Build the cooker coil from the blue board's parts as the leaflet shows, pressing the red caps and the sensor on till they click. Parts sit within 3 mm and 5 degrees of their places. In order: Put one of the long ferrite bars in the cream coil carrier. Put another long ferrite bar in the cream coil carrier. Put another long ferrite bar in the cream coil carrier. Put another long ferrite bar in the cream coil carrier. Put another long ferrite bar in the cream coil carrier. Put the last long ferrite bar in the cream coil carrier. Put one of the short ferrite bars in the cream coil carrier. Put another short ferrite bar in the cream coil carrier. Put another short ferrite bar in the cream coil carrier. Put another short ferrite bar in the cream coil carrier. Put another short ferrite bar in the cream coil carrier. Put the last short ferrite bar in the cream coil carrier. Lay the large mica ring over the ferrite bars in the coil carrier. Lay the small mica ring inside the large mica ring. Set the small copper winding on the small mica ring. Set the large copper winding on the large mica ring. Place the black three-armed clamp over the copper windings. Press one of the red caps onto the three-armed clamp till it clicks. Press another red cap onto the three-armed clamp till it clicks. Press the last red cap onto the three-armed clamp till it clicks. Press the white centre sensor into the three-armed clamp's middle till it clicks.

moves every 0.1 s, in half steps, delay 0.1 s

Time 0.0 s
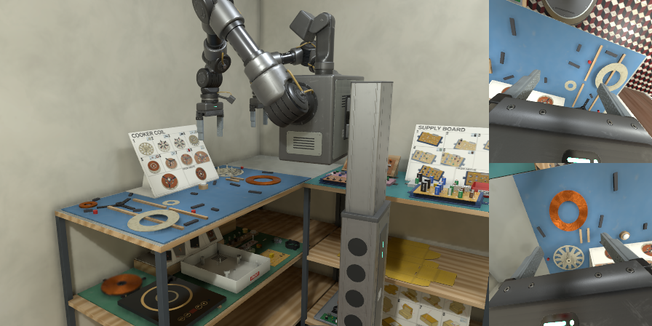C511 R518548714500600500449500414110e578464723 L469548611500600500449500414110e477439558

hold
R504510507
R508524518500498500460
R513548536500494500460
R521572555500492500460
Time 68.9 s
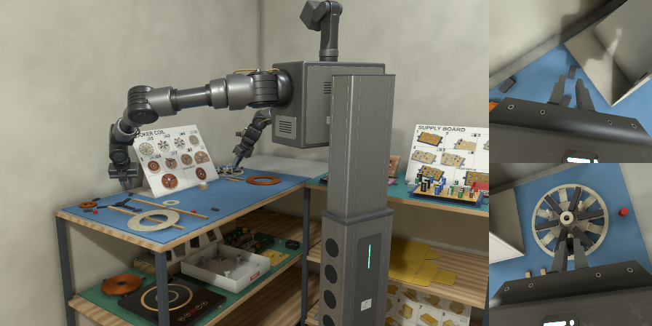C511 R487603749456583534561500579013e569519700 L377606647495583556599500510021e419515568

hold
hold
L501500502
hold
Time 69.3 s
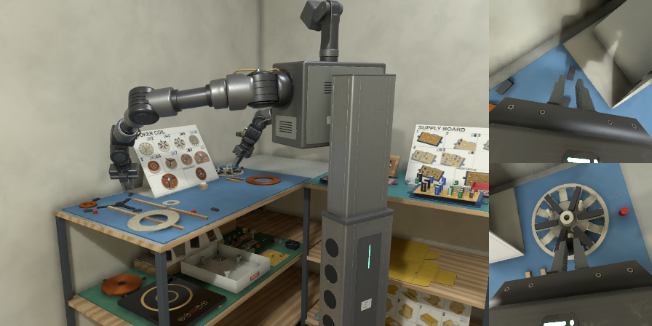C511 R487603749456583535561500579013e569519700 L378606647494583556599500510021e419515568

hold
hold
R502498499 L503498501
hold
L501498502
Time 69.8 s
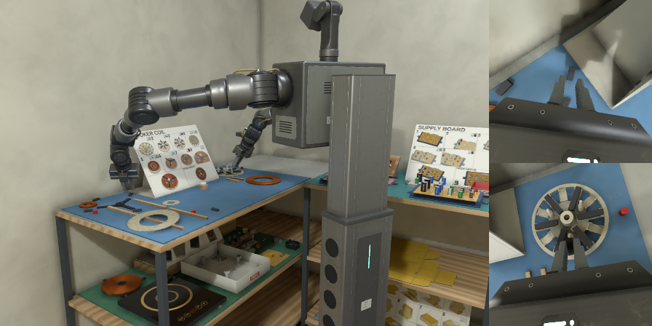C511 R487603749456583535561500579013e569519700 L378606648494583556600500510021e419515568

hold
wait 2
L500508512500502500500
R503502501 L500516525500504500500
R501518502 L500522532
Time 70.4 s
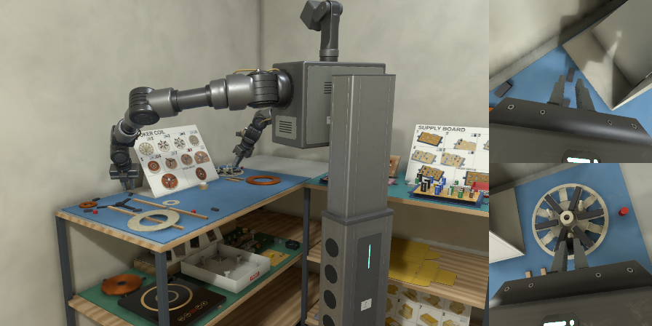C511 R487603749456583535562500579013e569519700 L378607649495583556600500509021e419516569

R501534502 L499522528498502501500
R502538499 L500518516
R501532497 L498514505
R499522498 L500512500
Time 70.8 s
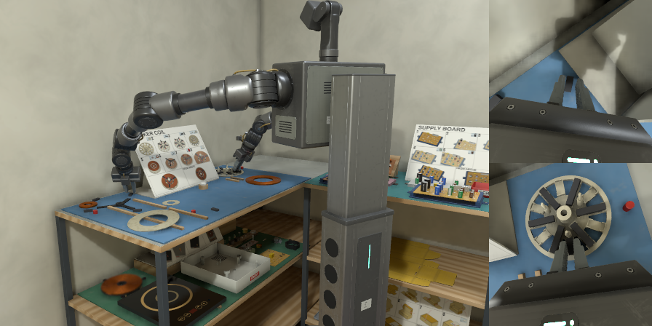C511 R488610749456583534561500579013e567525697 L377612654496583555600500507021e420520577

R502516499 L500512500
R501508502
R500506500 L500504500
hold
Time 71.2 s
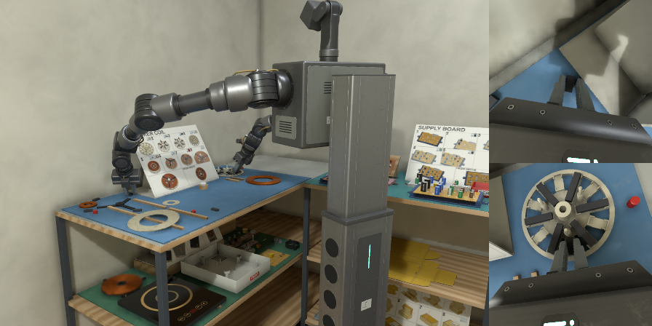C511 R488613749456583534561500579013e566527695 L377613654496583556600500508021e421521578

L502500499
hold
L500500500
hold
R502500499498500501510 L500500500500502500486
R502500499498500501506
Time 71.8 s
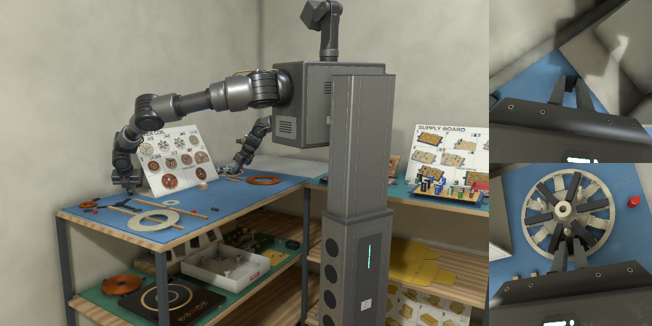C511 R488613749456583535562500579013e566528695 L377614654496583556600500507021e421522578

L500500500500500500500
R500500500
R500488500 L502490495
R500464500 L502474483
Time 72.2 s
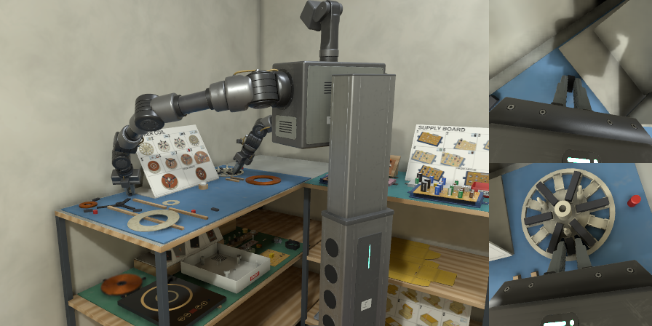C511 R488613749456583534561501579019e567527696 L377614654496583556600500507013e421522578

R516442487498494497500 L512456459492488498500
R547432460493480488500 L531444432478470494500
R579436433487464477500 L556440420465454490500
R603452413482448467500e563400547 L578442422458446487500e494434469
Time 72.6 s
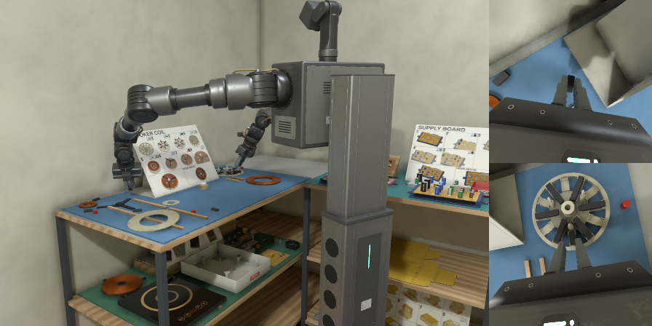C511 R495600742459588525551499586019e577511707 L383603642490590543597499526013e418510565

R616468403481438458500 L596446442457444485500
R619474402484432451500 L608446467462446482500
R615474406489436451500 L612452488469448481500
R607474417494444456500 L610464496471452477500
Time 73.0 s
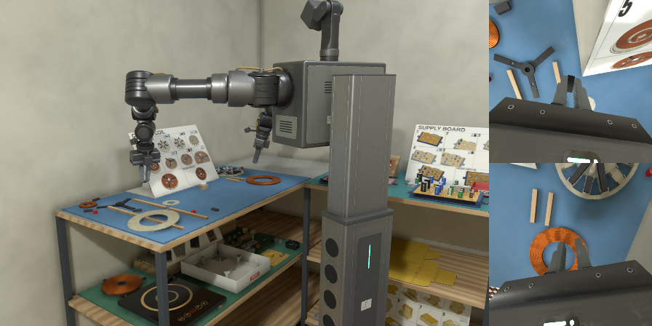C511 R519594723482598503509499600019e584493711 L404592634490598515580499560013e418501567

R590478431497456465500e505462497 L596478499474462478500
R567484451501470477500 L570494502481474483500
R540492473499482487500 L540502503490486490500
R516496489 L517504502494494494500
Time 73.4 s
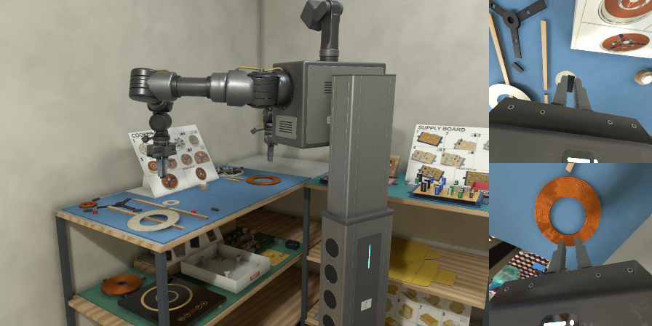C511 R533590712499600500485500599019e586487710 L418590634499600501566500575013e419500576

hold
hold
hold
hold
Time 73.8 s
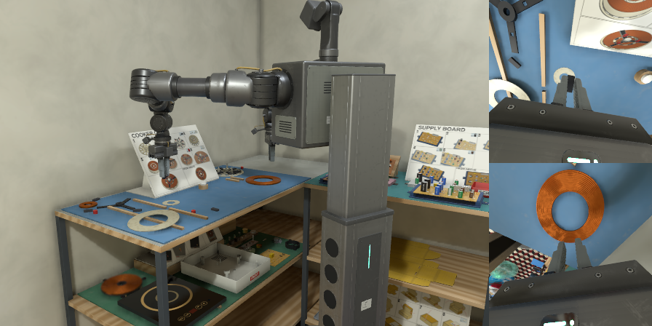C511 R533590712500600500484500599019e586487710 L419590634501600500566500575013e419500577

hold
B500500497
B500500489
B500500478
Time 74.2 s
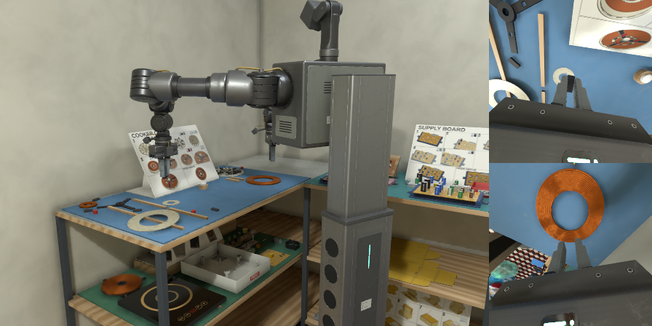C511 R534590712500600500485500599019e586487710 L419590635501600500566500575013e419500578

L504498503 B500500466
R506502503 B500500455
L505498504 B500500446
B500500438
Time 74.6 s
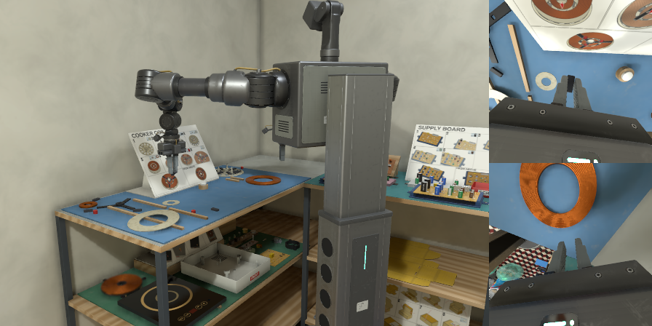C511 R552590717500600500498500600019e604487708 L428590656501600500576500565013e420500600

B500500432
R502498499 B500500427
B500500423
L503498501 B500500421
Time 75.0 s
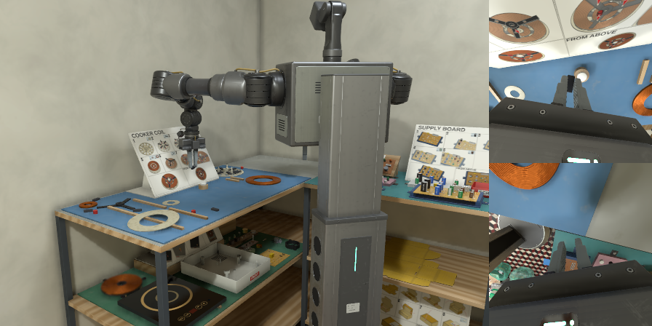C511 R583590719500600500520500598019e631487699 L448590686501600500588500548013e429500633

R502500499500502500500 B500500422
B500500424
B500500428
L499500498 B500500434
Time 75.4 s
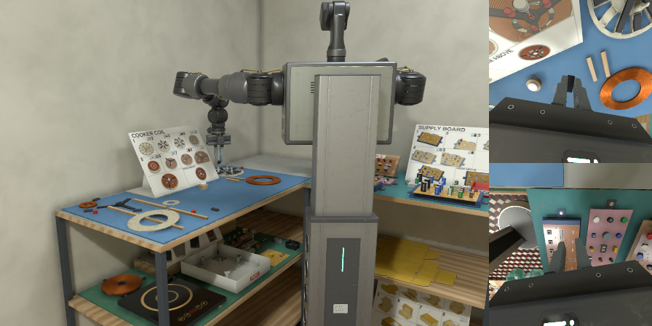C511 R615590714500600500542501591019e657487684 L476590713500600499597500526013e445500666

B500500441
B500500450
L497500499 B500500459
R497500499 B500500469
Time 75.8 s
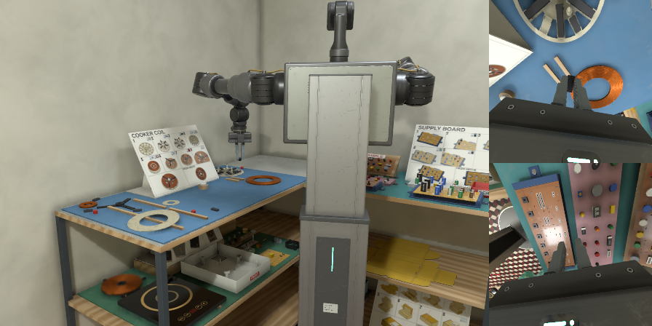C511 R634590707500600500555501584019e670487673 L497590726500600499599500512013e457500683

R496498500 L496500497 B500500481
R497498502500498500500 L496500497 B500500492
R497498502 L495500498
hold
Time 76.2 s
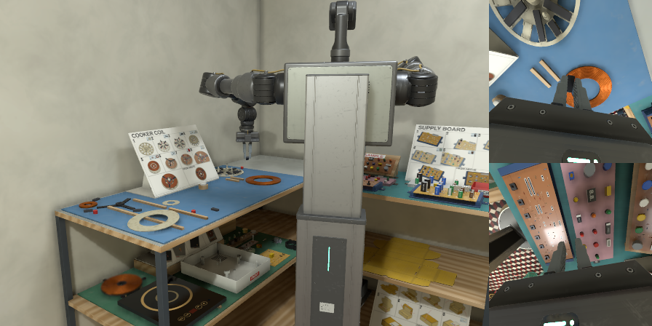C511 R640590705499600500558501581019e676487667 L504590730500600500600500507013e464500690

hold
hold
hold
L487502514505494502500
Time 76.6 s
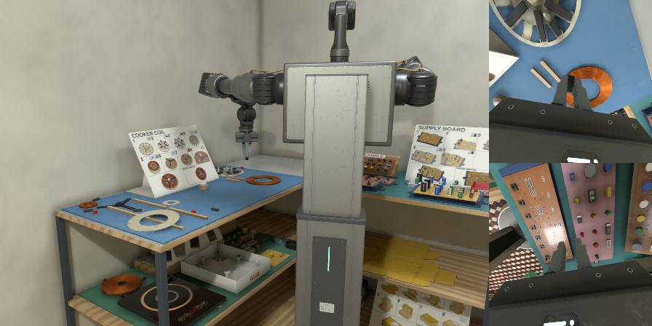C511 R639590705499600500558501581019e676487667 L503590730500600500600500507013e464500690

L467506532510484501500
L443510554520470503500
L425512574529458507500
L413514587536448512500
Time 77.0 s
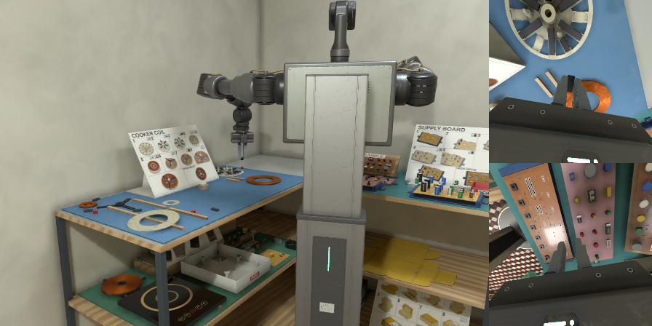C511 R639590705500600500558501581019e676487667 L493592740497599512597500526013e461502688

L405514592540442519500
L400512592540440523500
L402512591537442525500e532518525
L407516584532446525500e553522537
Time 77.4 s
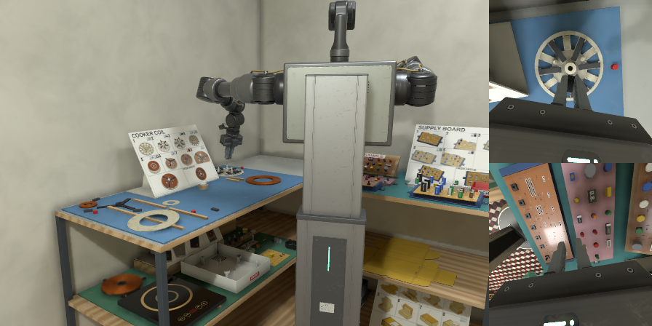C511 R639590705500600500558500581019e676487667 L476594756478593530581501559013e461505688

L419520573525456525500
L445526549516472516500
L471532525509486509500
L489526509
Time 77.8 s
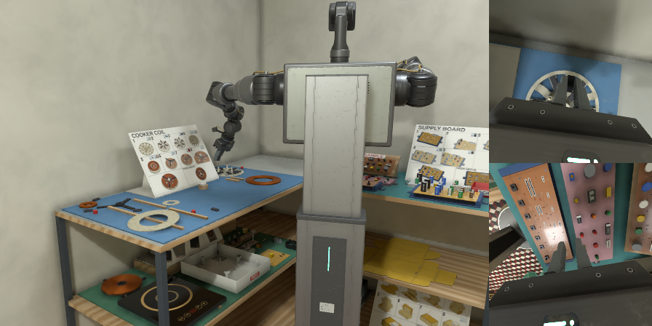C511 R639590705499600500558501581019e676487667 L461601770457583534562500578013e473512696

L497516502
L500508500
L503506501
hold
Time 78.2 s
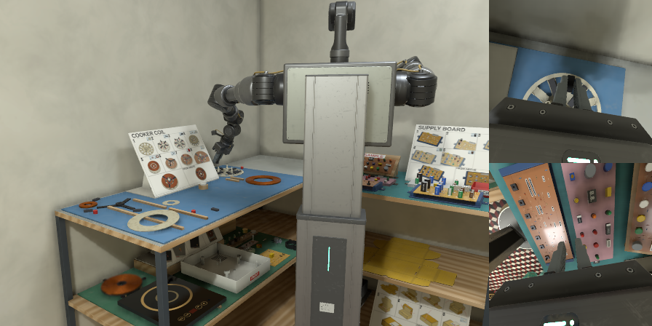C511 R639590705500600500558501581019e676487667 L461603770456583535562500579013e474514696

hold
hold
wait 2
L501518497
L501534497
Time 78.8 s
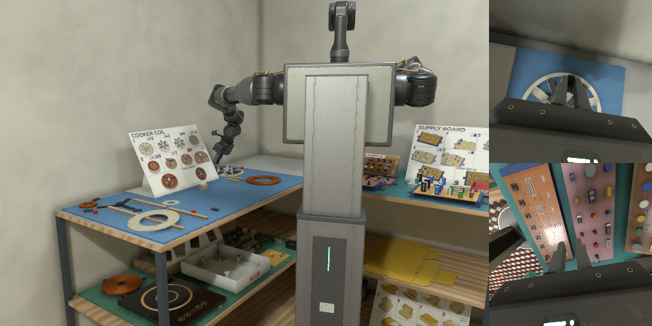C511 R639590705500600500558501581019e676487667 L461604770456583535562500579013e474515696

L502540499
L501532502
L500524500
L500516500
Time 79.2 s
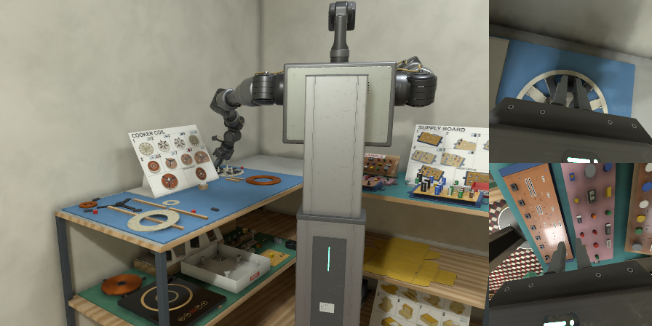C511 R639590705500600500558501581019e676487667 L461611770456583535562500579013e477519697

L499508498
L499504498
hold
hold
L500500500500498500510
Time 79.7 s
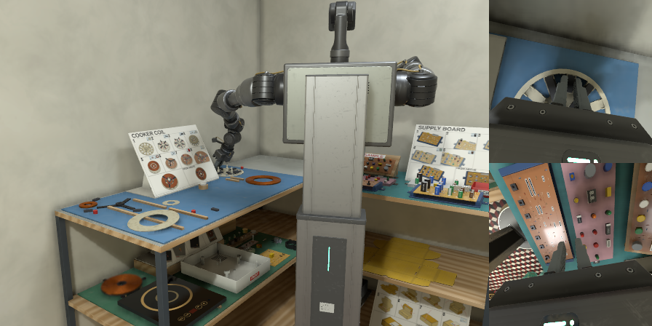C511 R639590705500600500558501581019e676487667 L461613770456583535562500579013e477520697

L500500500500498500507
hold
hold
L502490499
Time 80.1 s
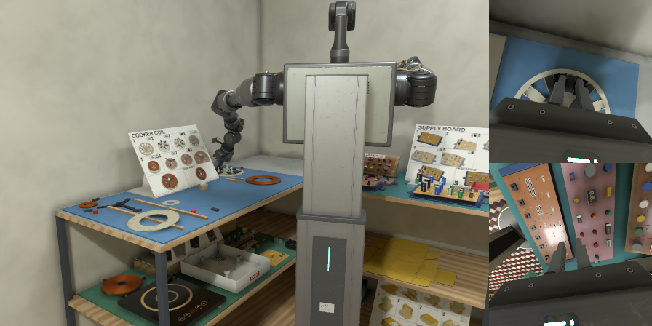C511 R639590705500600500558501581019e676487667 L461613770456583534561500579020e478520697

L502470499
L504448486496500497530
L511434462492498490500
L522436428485496481500
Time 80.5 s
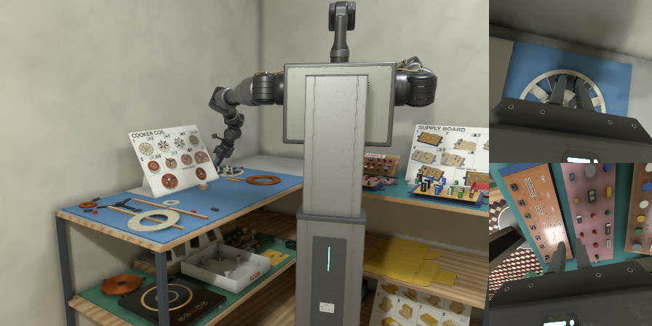C511 R639590705499600500558501581019e676487667 L462604767458585532561500579025e472514695

L532450397477492471500
L538464380472490463500
L542470374469490457500e432470448
L540472379469490457500e440472449
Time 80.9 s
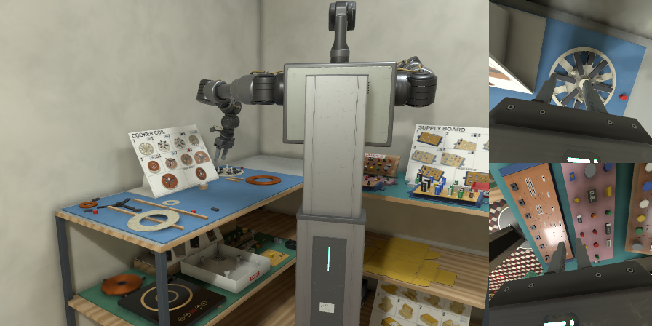C511 R639590705499600500558501581019e676487667 L469595745478596515556500583050e458506685

Re498498501 L537474390474490462500e447474450
Re498500501 L529478413482492471500e461478458
L522484437488496482500e474482469
L515492464491498489500e487488484
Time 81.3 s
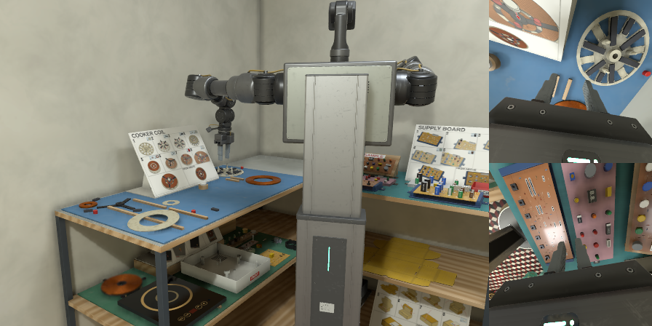C511 R639590705500600500558501581019e675487667 L475590727498600502552500585050e449501676

L507498484
hold
hold
hold
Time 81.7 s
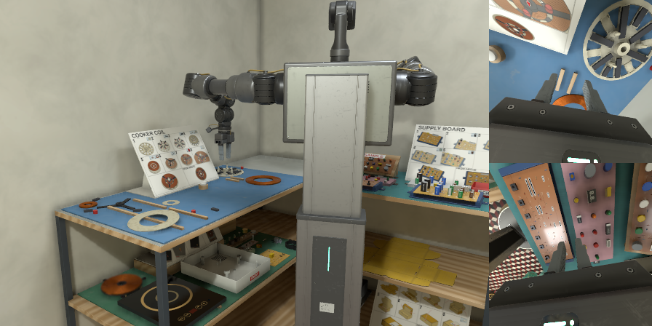C511 R639590705500600500558501581019e676487667 L476590725500600500552500586050e448501675

hold
hold
B498500495
B491500483
B481501465
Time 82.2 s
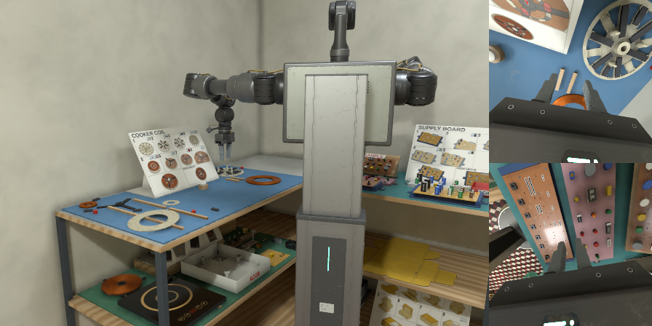C511 R641590703500600499560501580019e677487664 L478591726500600499553500585050e450501676

R503498494 L504494495 B472501450
R506496490 B467502440
L503494494 B465502436
L502500499 B465502437
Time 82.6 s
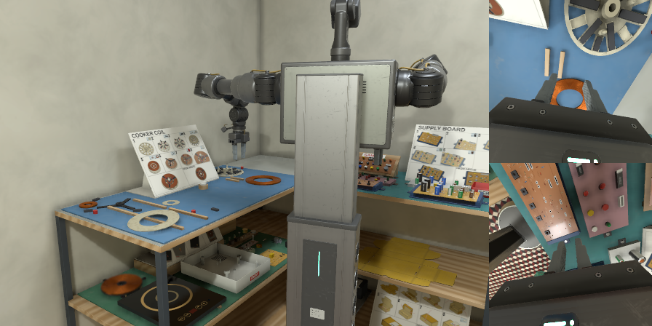C511 R657590676499600500573501569019e686487633 L501590727500600500567500574050e464501685

B470502447
B477501459
B486500477
R498502505 L497502504 B495500494
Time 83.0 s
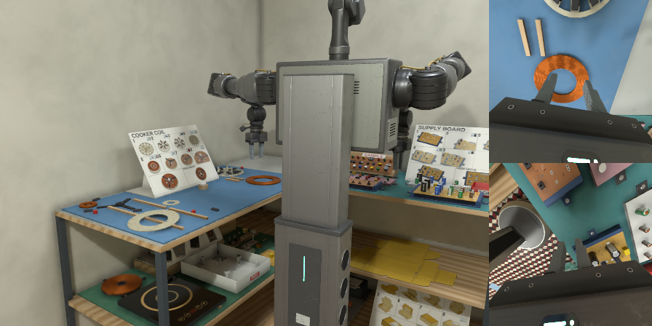C511 R665590656499600500581500559019e688487609 L517590726500600500576500565050e475501689

L497502502 B500500507
R498502505 B501500519
B500500530
R496498500 L495498498 B500500541
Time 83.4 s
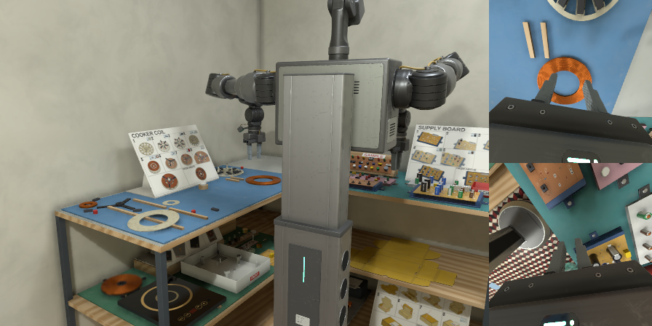C511 R662590660499600500579501562019e686487612 L511590725500600500574501568050e471501686

L494498497 B500500550
B500500559
B500500566
L499500498 B500500571
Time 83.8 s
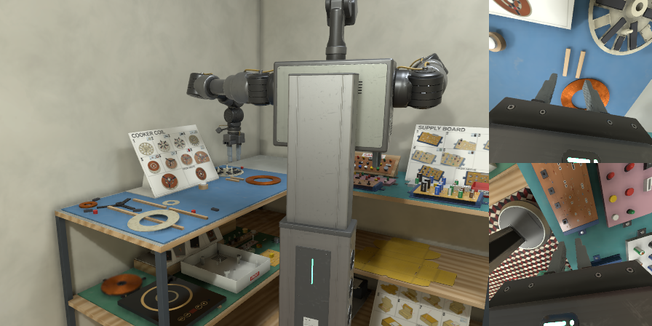C511 R640590676499600500566501575019e673487635 L480590711500600500560500580050e447501664

R499498498 L498500497 B500500575
B500500578
R499498498 L499498498 B500500580
B500500578
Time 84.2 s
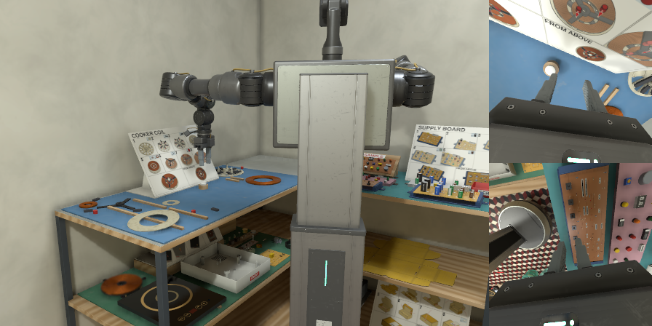C511 R610590689500600500547501588019e652487657 L446590686500600500539500592050e425501633

B500500576
B500500573
B500500567
B500500561
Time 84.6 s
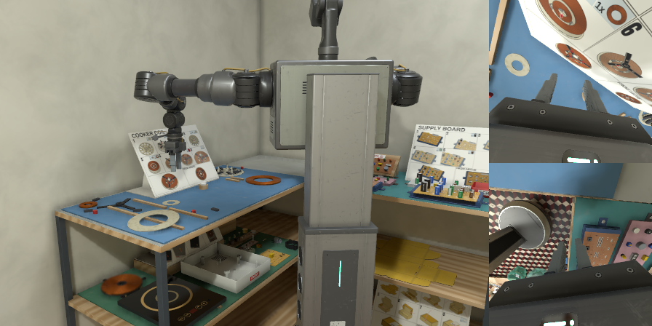C511 R580590696500600499526501596019e628487673 L420590656500600500518500598050e412501600

B500500553
L501500502 B500500543
R503500501 L504500503 B500500533
B500500522
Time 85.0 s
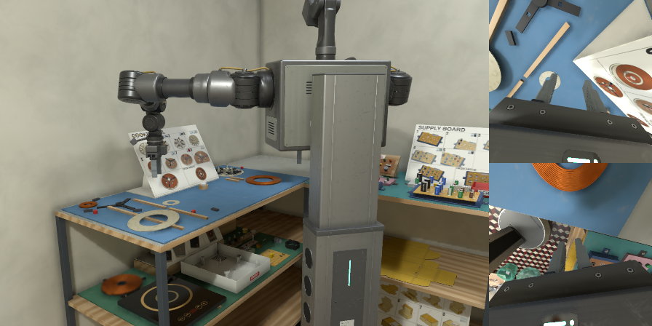C511 R561590696500600500513501599019e611487680 L408590635500600500505500600050e407501579

R505500502 L504498503 B500500511
L502498503
L502498503
hold
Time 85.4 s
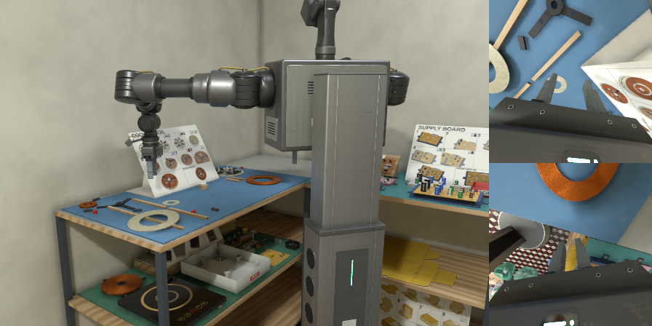C511 R559590696500600499511501599019e609487681 L407590633500600500503500600050e407501576

hold
hold
L480502493501500502500
L456506488500500504500
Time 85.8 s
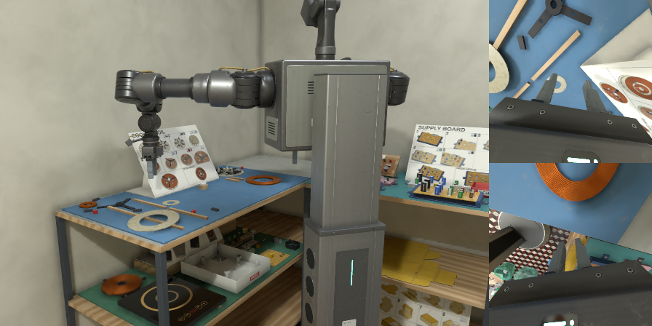C511 R559590696500600500511501599019e609487681 L407590633500600500503500600050e407501576

L424512478500498509500
L396518478501498513500
L376522487501498522500
L367524499500496530500
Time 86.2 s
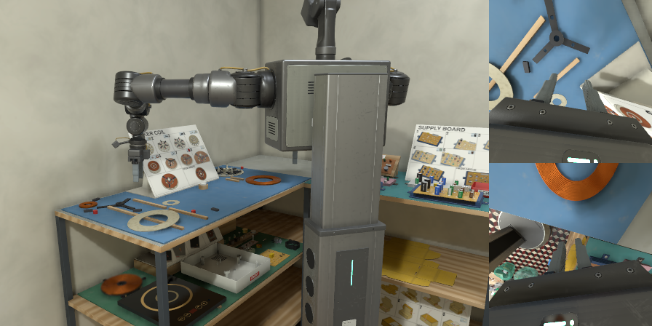C511 R559590696500600500511500599019e609487681 L386594629491600500502500600050e407503574

L364520511500492537500
L365516520500490541500e512512555
L384522535499488535500
L404532546500488525500
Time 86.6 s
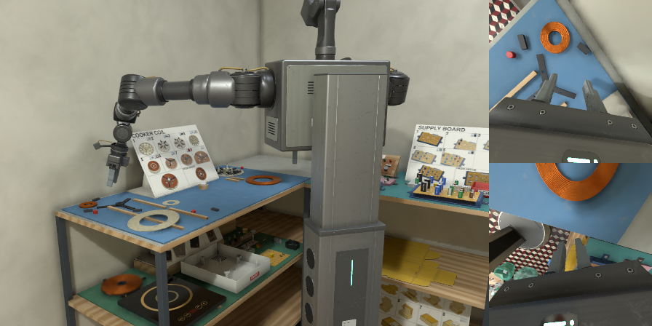C511 R559590696500600500511500599019e609487681 L360598632467594498495500600050e410506586

L435540539499492514500
L462540521499496507500
L482530508
L494516501
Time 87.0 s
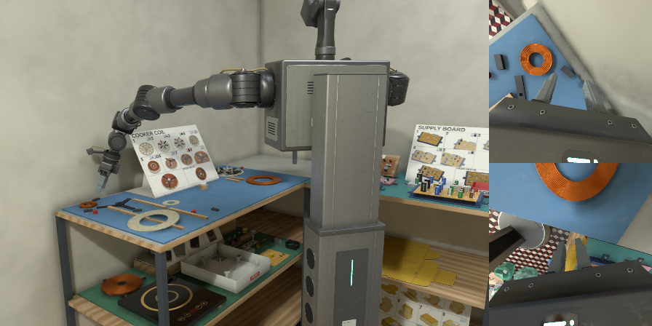C511 R559590696500600499511501599019e609487681 L350606638462592496491501600050e416516600

L497506499
hold
L501500502
hold
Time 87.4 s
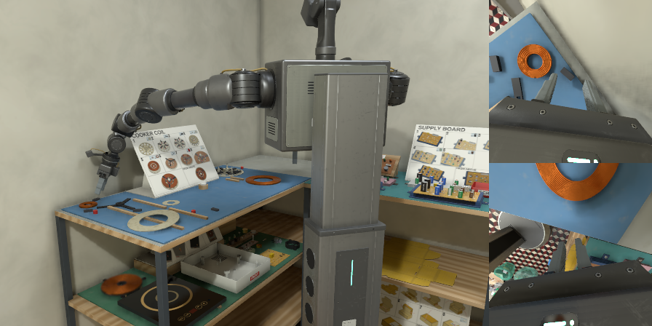C511 R559590696500600500511500599019e609487681 L350607637461592496491500600050e417517601

hold
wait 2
L499500498
L499500498
hold
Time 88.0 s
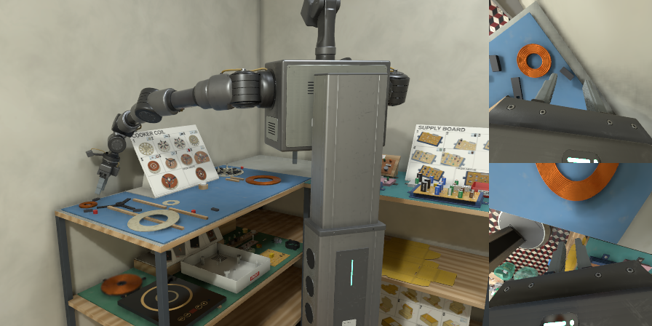C511 R559590696500600499511501599019e609487681 L350607637461592496491500600050e417517601

hold
L499490498500510504500
L501482497500522509491
L504476491502538515500
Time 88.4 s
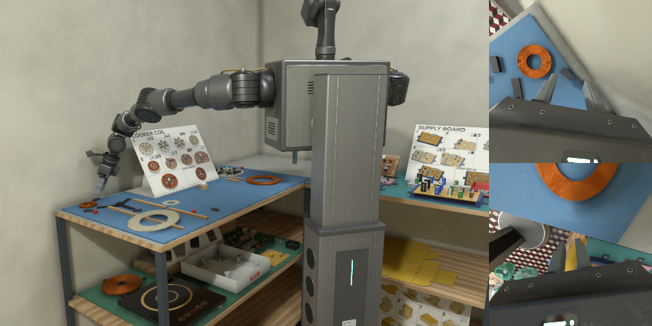C511 R559590696500600499511501599019e609487681 L349606637459591498496500600050e414514596

L509478483504552519500
L517484477504558520500
L519490476506554519500
L507506487505534513500
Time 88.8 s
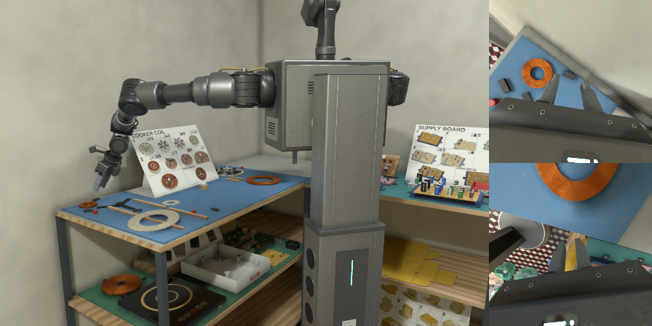C511 R559590696500600499511501599019e609487681 L351602634451586513526500597041e408508578

L494522497503514505500
L490526506
L491518505
hold
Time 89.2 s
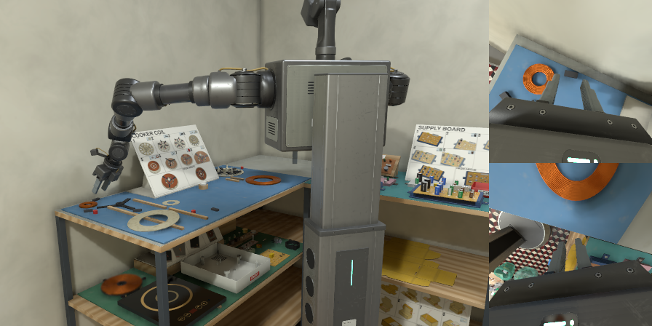C511 R559590696500600499511501599019e609487681 L351605633449583523541500591041e406509571

L499502498
L499500498
hold
hold
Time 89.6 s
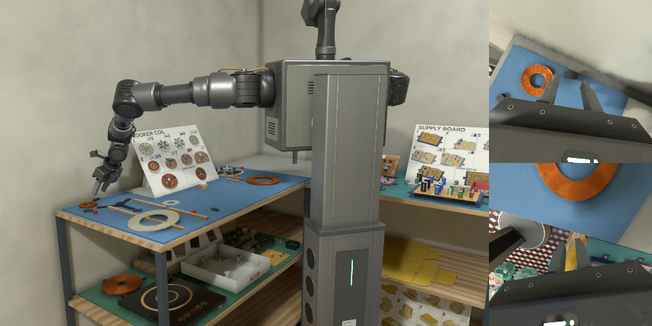C511 R559590696500600500511500599019e609487681 L350606633449583523541500591041e407510572

hold
hold
L492506502500502500500
L484514509
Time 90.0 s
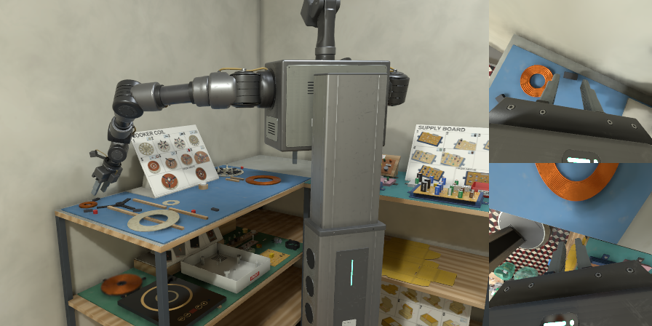C511 R559590696500600499511501599019e609487681 L350606633449583523541500591041e407510572

L479522512500504500500
L480522513
L486520508
L495514503
